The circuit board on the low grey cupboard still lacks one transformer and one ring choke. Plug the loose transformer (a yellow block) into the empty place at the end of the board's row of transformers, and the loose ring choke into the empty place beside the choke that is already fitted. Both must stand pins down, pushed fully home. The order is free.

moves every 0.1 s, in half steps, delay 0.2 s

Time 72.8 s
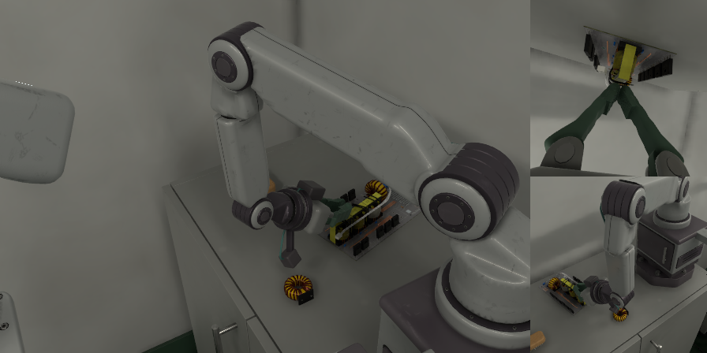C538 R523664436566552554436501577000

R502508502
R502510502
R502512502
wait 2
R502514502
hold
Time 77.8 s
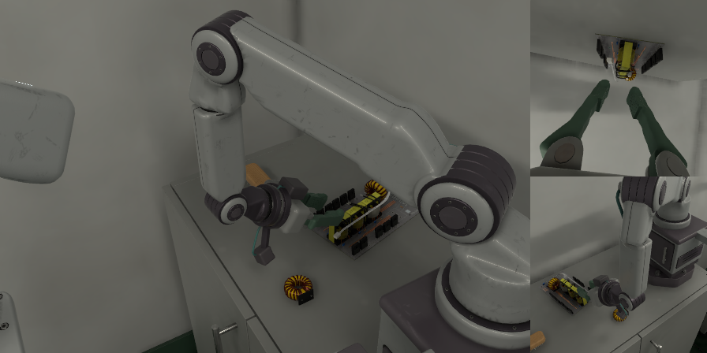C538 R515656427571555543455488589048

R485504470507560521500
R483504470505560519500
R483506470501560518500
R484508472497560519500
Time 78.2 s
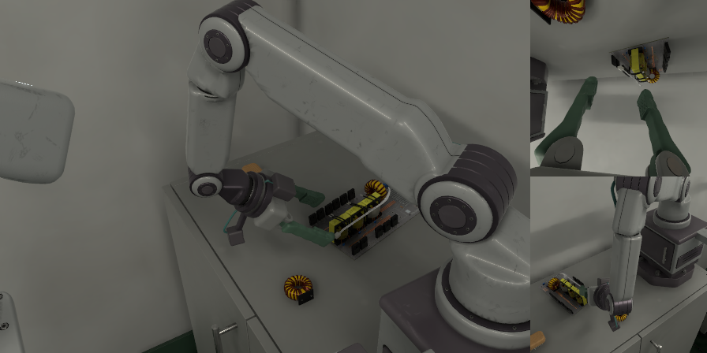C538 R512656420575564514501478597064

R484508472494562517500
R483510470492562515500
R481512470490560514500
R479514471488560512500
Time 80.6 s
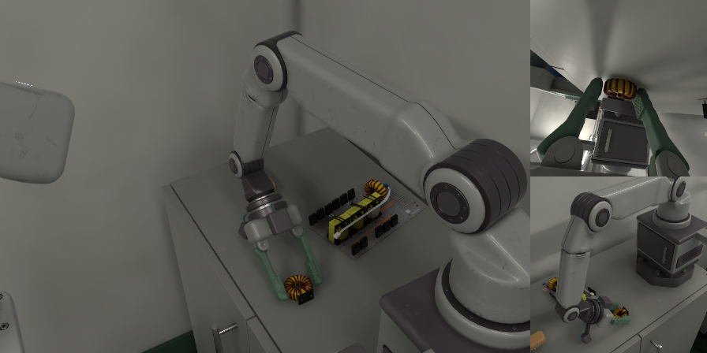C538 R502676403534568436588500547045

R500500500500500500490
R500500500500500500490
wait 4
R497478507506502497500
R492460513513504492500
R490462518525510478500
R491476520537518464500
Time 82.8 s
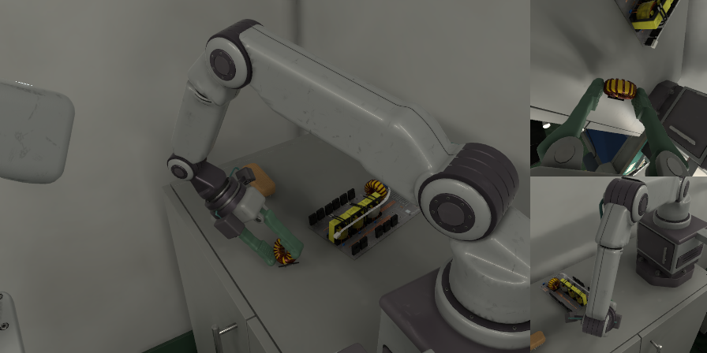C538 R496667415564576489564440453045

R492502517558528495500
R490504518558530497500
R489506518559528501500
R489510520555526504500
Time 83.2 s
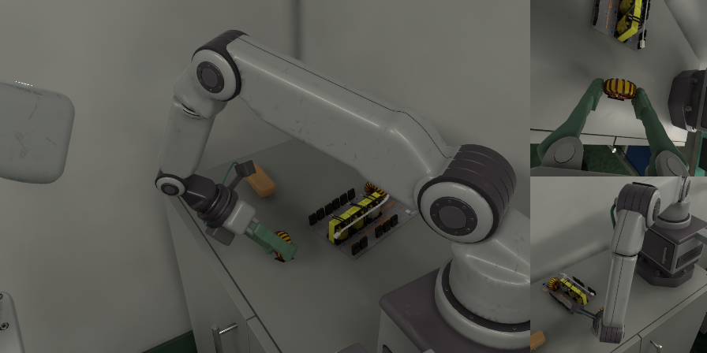C538 R495668418567574508548465419045

R489518518541520506500
R490526516525514506500
R493518509
R499506504
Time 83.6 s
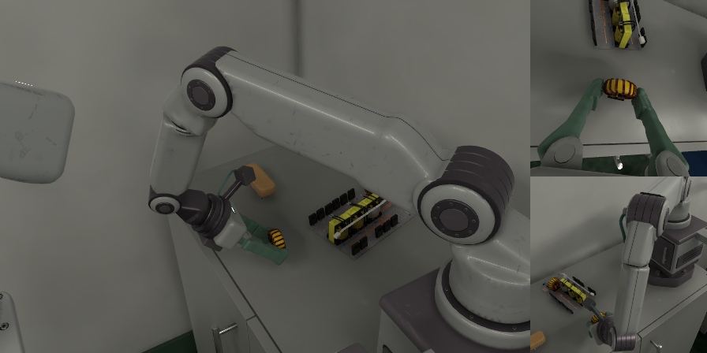C538 R492671422568571521533497406045

hold
R500500500502500500500
hold
hold
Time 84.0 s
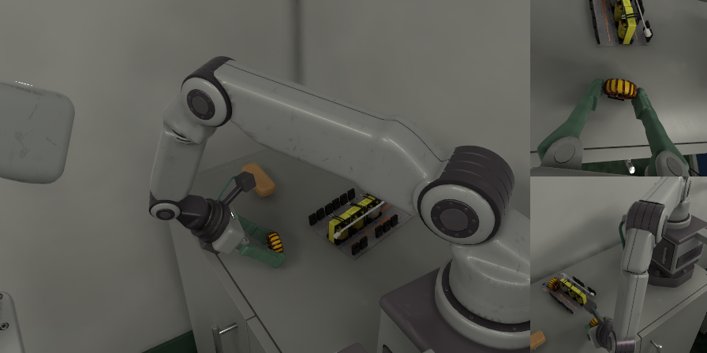C538 R492673423567571522531500405045

R500504500
R500508500
R502510502
R502510502498500500519
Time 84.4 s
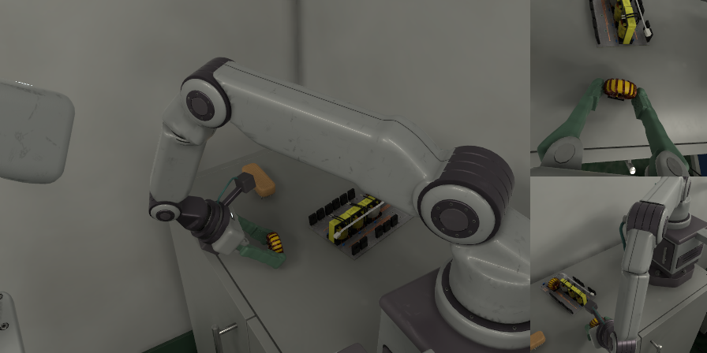C538 R492674423567571522531500405045

hold
R500502500500500500500
hold
R500496498498498500500
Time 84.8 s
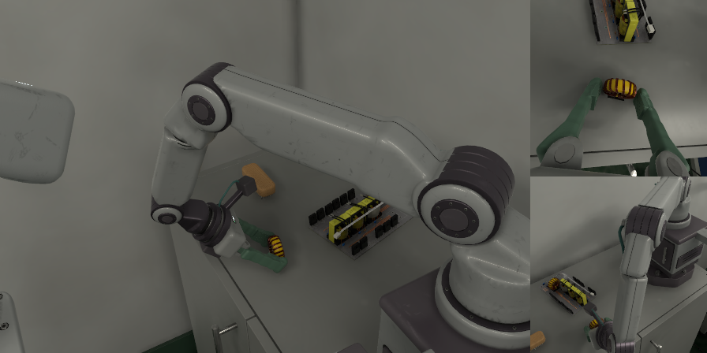C538 R492675423567571522531500405064

R499474496485492506500
R501452496469486511500
R501454496456478517500
R501470494449470522500
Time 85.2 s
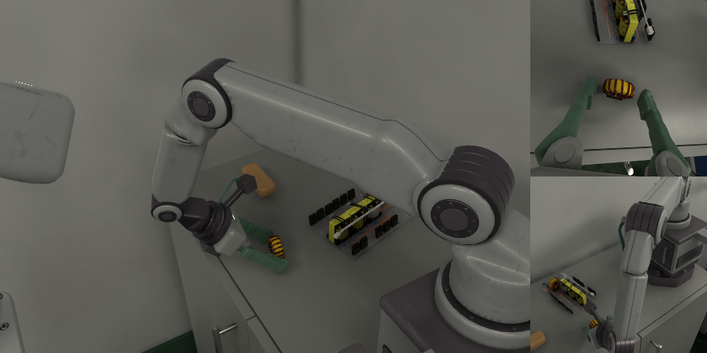C538 R492671423564574519535494407064

R501480494447464526500
R499484494452462529500
R499486494458458531500
R499488494462454532500
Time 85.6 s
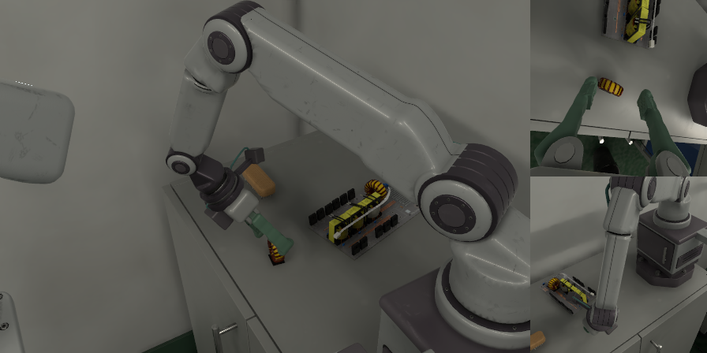C538 R492665422548588502559470425064

R499488494469450533500
R499490496475448534480
R499490496481446533500
R499492496485446533500
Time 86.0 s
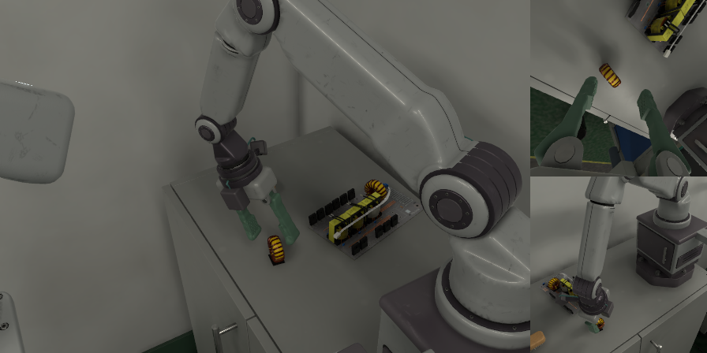C538 R492662420526596491587472459064

R501494496492442529500
R502496498498438525500
R502502498499440518500
R504508497500446514500
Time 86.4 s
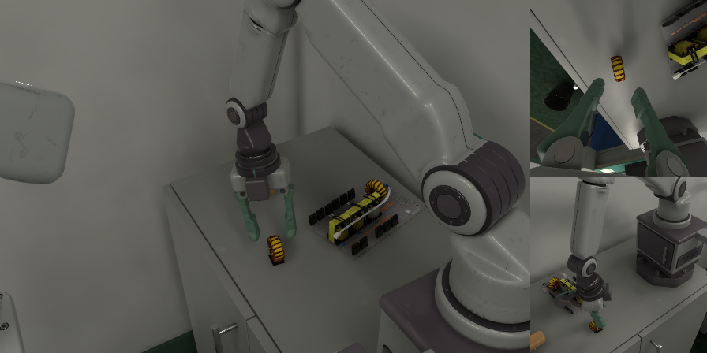C538 R492660420508599490600492500044

R502506498501468508500
hold
R500500500500498500500
hold
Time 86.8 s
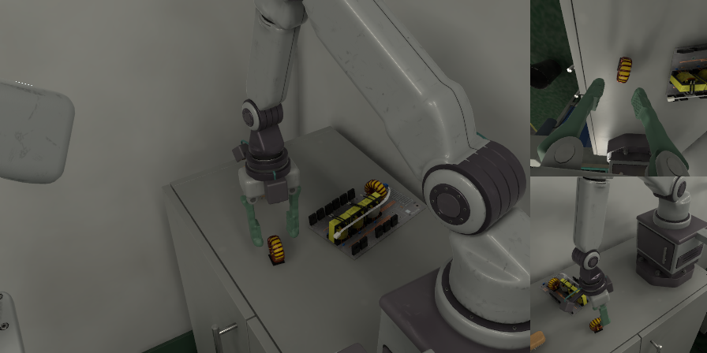C538 R492661419502600492595500531044

hold
R504522501
R507544503
R505546503500498500500
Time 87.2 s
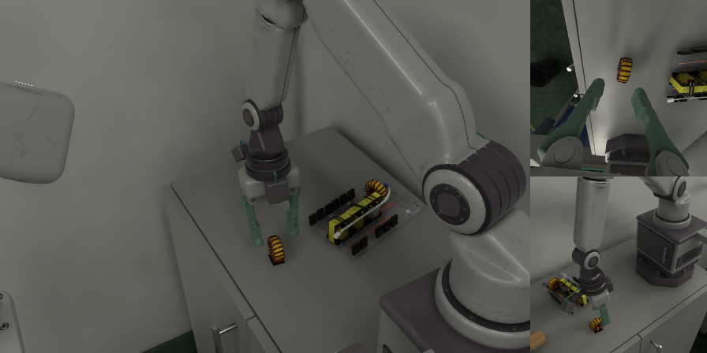C538 R493662419502600492595500531044

R503534504
R502518502
hold
hold
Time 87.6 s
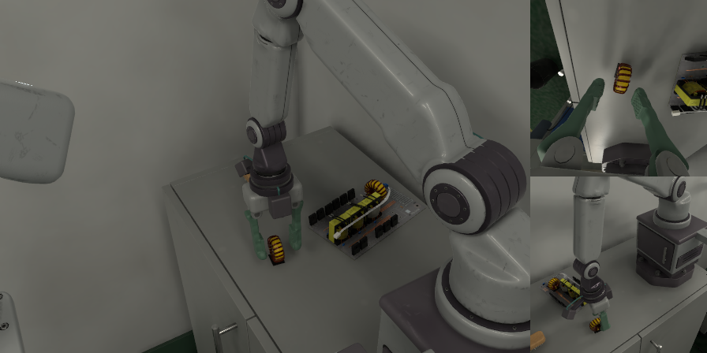C538 R494671420503600492595500532044

R500500500500500500460
R500500500500500500460
R500500500500500500460
hold
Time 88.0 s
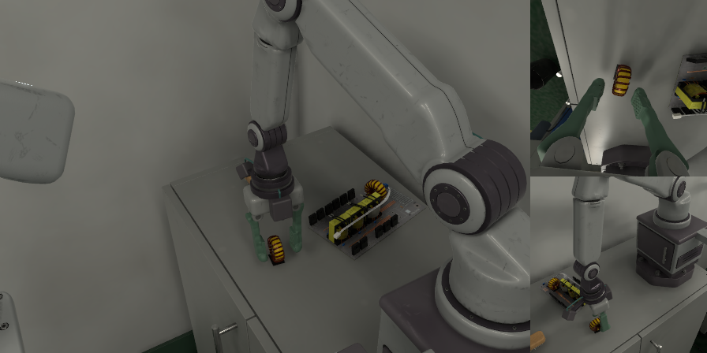C538 R494671420503600492595500532032

hold
hold
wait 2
R507474503502502502500
R517448508505504503500
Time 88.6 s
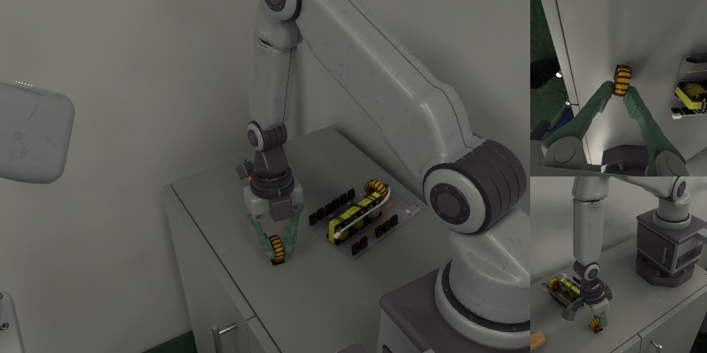C538 R494671420503600492595500532017

R537438515505504503500
R556440520505498503500
R573448526506486501500
R583458530506474499500
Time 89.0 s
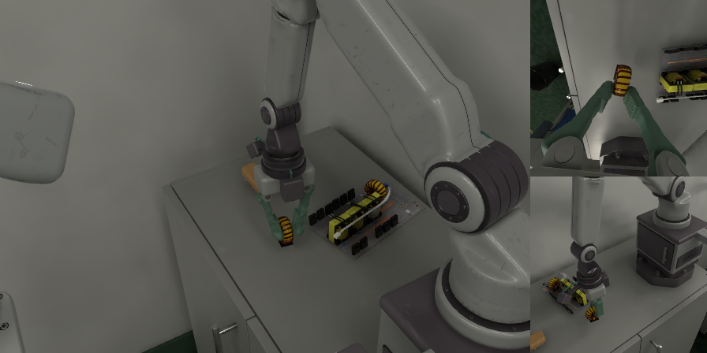C538 R501659423499600495595502531017

R590470533504466497500
R594478534503464495500
R596488534503464493500
R596496536503464493500
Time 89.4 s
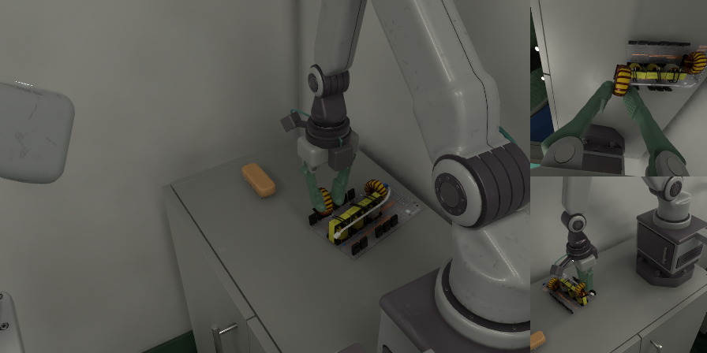C538 R520651430501600499586500551017

R596506536501470494500
R594514534499478494500
R588526531497490496500
R577536529497502496500
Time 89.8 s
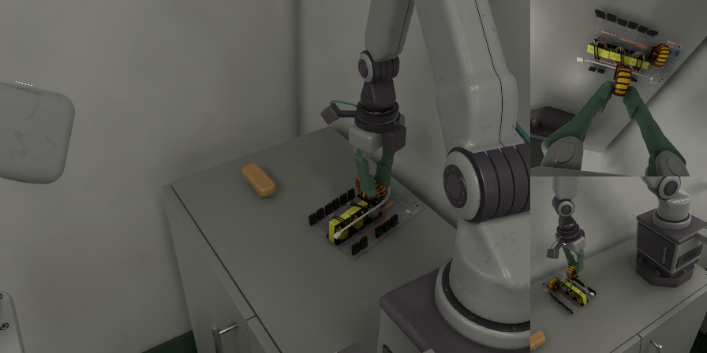C538 R541652437504600500573497569017

R560544523495510497500
R541548516496512499500
R524548509496508499500
R511540504496504499500
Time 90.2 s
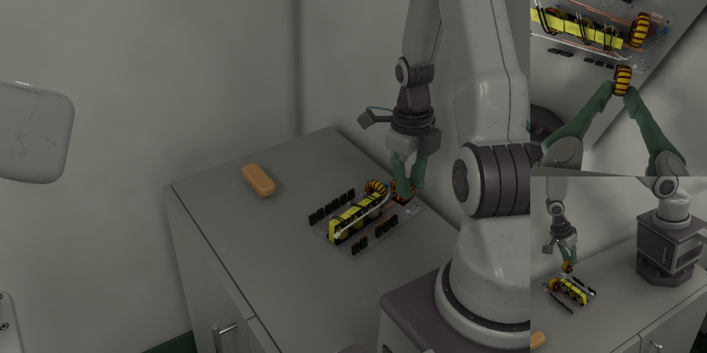C538 R554661442505600496576499565017

R504522501
hold
R500500500
hold
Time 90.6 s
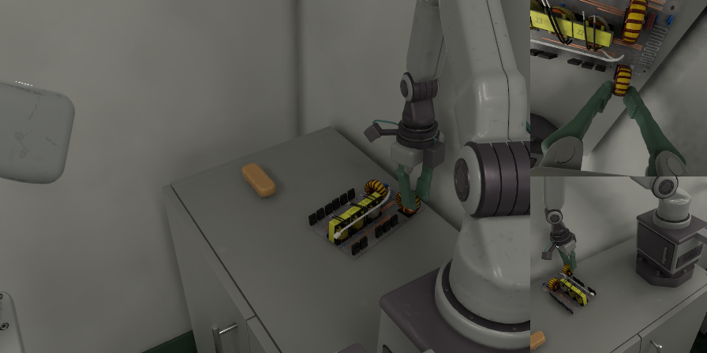C538 R556667443506600494577499564017

R498502502
R489508508
R481514511500500502500
R482512513
R486508512
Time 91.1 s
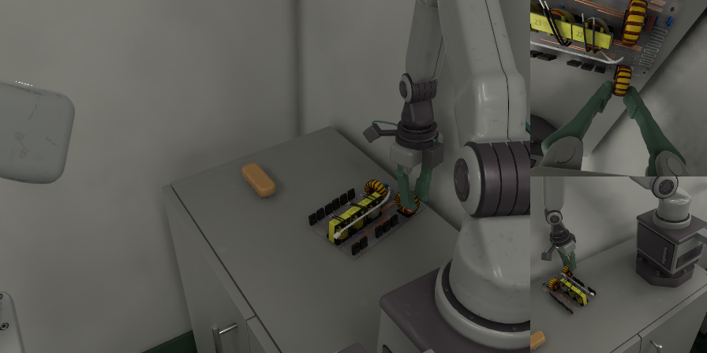C538 R554668444506600494577499564017

R491504505
hold
hold
R500498500
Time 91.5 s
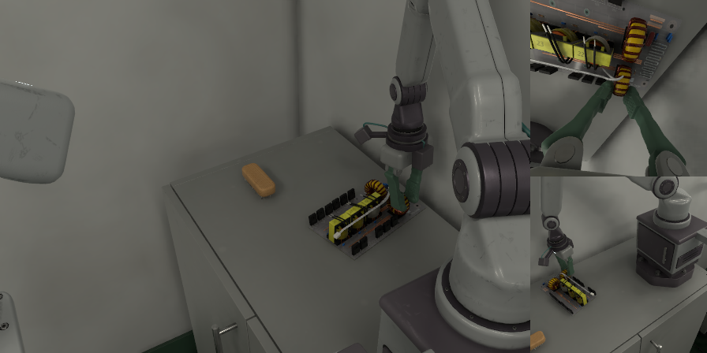C538 R551670446505600494577500564017

hold
R500500500
R500502500
R500504500
R500506500
R498506500
